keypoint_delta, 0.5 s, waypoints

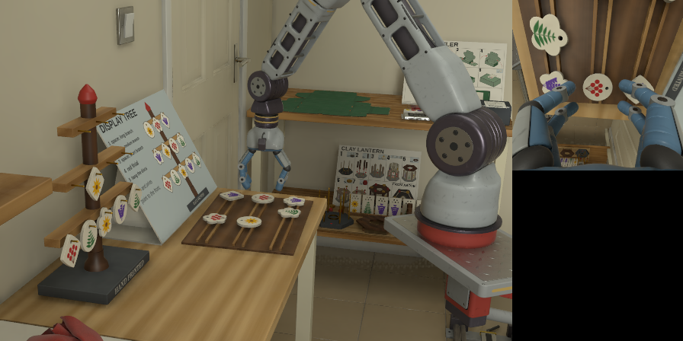R 30 554 1656, -2 100 1, -99 -2 10, 63, tips 18 -40 146, 18 39 146, -18 40 146, -18 -39 146. Base. Camera 614, 1 30 95, 100 -2 0

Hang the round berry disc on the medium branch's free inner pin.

R500509504508500498499502500t500500500i500500500m500500500r500500500 B500500500
